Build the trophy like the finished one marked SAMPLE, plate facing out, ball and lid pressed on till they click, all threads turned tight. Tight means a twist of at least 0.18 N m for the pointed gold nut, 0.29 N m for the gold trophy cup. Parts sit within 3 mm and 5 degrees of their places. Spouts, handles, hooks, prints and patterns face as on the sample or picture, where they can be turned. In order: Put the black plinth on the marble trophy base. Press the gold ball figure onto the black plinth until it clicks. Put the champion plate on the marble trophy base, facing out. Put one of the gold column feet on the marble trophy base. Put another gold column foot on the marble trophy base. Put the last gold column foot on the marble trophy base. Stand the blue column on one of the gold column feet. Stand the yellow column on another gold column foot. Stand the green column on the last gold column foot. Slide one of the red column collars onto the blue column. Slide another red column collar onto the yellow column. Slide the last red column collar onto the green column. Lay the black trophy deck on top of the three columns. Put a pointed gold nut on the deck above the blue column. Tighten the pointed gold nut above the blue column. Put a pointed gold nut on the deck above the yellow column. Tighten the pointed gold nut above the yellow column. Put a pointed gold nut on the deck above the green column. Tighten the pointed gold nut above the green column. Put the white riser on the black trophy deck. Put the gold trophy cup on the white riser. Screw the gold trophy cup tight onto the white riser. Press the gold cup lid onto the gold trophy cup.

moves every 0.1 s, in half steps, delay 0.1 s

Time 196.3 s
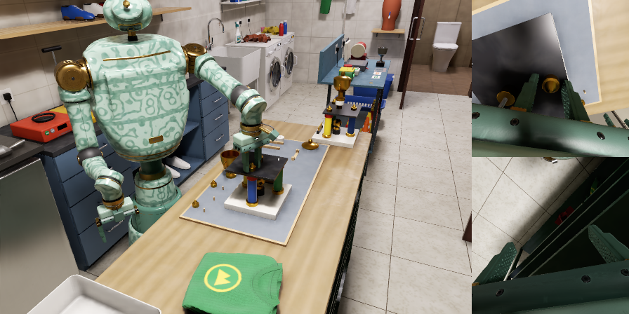C528 R394698480500600500586500551110e354651540 L510639488500600500426500433036e505601559

L499498502500388500500
L499498502500388500500
L499500502500386500500
L500500500500388500500
L502498501500388500500
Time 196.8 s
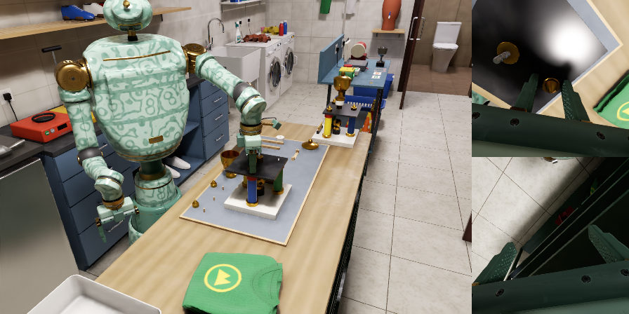C528 R394698480500600500586500551110e354651540 L510639488500600500530500405036e507598560

L502498501500388500500
L499498502500386500500
L499500502500386500500
L500500500500388500500
L500498500500388500500
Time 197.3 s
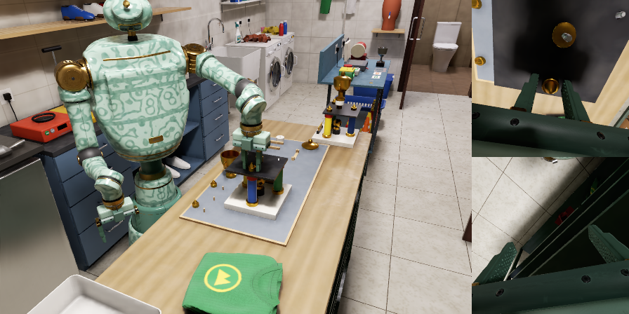C528 R394698480500600500586500551110e354651540 L510639488500600500594500467036e509595560

L500498500500386500500
L499500502500388500500e503494500
L499498502500388500500
L499498502498388499500
L500498500498386499500
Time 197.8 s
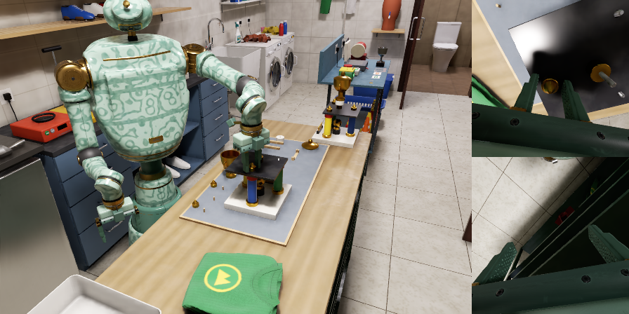C528 R394698480500600500586500551110e354651540 L510639488500600500577500564036e510592560

L500500500500386500500
L500498500500388500500
L500498503500392500500
L500500503499412502500
L500500500500444500476
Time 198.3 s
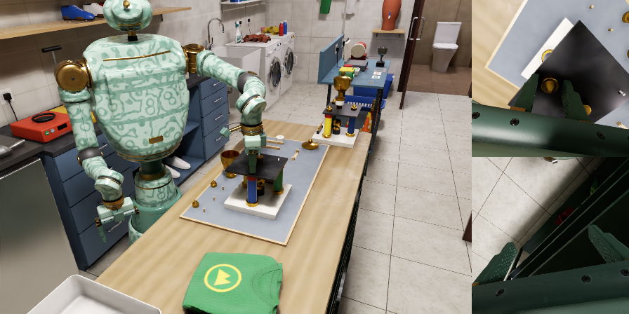C528 R394698480500600500586500551110e354651540 L510639489500600501487499599036e511589561

L498500499500510500500
L497498500500574500500
L499498502500606500500
L499498502500612500500
L499498502500610500500
